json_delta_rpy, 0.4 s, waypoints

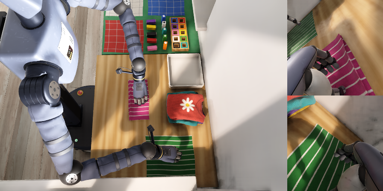R 535 -378 815, -1 0 -100, 100 0 -1, 84, tips 15 -2 125, 21 96 126, 4 96 125, -13 97 122, -28 96 107. L 390 -65 785, 0 0 -100, -3 100 0, 38, tips 15 -20 124, 21 -74 125, 4 -73 125, -12 -74 122, -28 -76 109. Base. Camera 403 -534 1985, 2 37 -93, 100 -3 1

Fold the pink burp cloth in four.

{"right": {"position": {"x": -0.2, "y": 0.1, "z": 0.1}, "thumb": {"thumb_x": 0.1, "thumb_y": 0.9, "thumb_z": 0.0}, "index": {"index_x": 0.0, "index_y": 0.2, "index_z": 0.0}, "middle": {"middle_x": 0.1, "middle_y": 0.0, "middle_z": 0.3}, "ring": {"ring_x": 0.0, "ring_y": 0.2, "ring_z": 0.0}, "little": {"little_x": -0.2, "little_y": 1.4, "little_z": -0.3}}, "left": {"position": {"x": 0.2, "y": -0.3, "z": -11.4}, "thumb": {"thumb_x": 0.1, "thumb_y": 0.2, "thumb_z": 0.0}, "index": {"index_x": 0.0, "index_y": -0.1, "index_z": 0.0}, "middle": {"middle_x": 0.0, "middle_y": -0.1, "middle_z": 0.0}, "ring": {"ring_x": 0.0, "ring_y": -0.1, "ring_z": 0.0}, "little": {"little_x": 0.0, "little_y": -0.2, "little_z": 0.0}}, "base": {"forward": 0.1, "left": 0.0, "turn_left": 0.0}}
